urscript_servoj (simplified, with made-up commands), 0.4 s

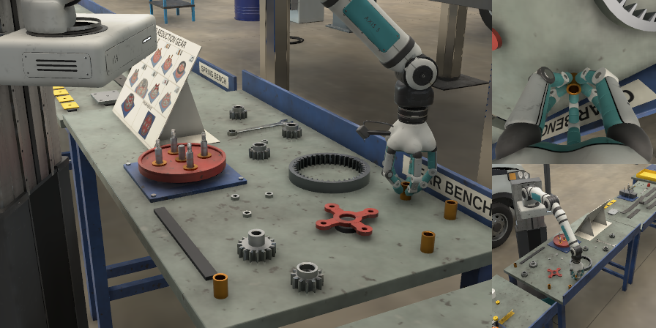R joints -16 76 58 0 46 -18, 706 186 29, 0 0 -100, 83 55 0, 19, tips 0 -18 145, 16 -5 145, 10 14 146, -10 14 145, -17 -5 146. Torso joints 864. Base. Camera 582 -1114 584, -16 92 -37, 99 16 -2
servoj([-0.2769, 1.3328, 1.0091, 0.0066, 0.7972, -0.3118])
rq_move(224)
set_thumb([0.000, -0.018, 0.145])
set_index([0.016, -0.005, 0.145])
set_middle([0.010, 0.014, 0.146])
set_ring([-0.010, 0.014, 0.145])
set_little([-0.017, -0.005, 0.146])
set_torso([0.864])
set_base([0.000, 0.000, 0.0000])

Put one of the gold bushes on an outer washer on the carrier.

servoj([-0.3164, 1.2364, 1.1169, 0.0063, 0.7852, -0.2722])
rq_move(248)
set_thumb([0.000, -0.009, 0.141])
set_index([0.006, -0.002, 0.139])
set_middle([0.002, 0.004, 0.139])
set_ring([-0.004, 0.005, 0.140])
set_little([-0.004, -0.001, 0.139])
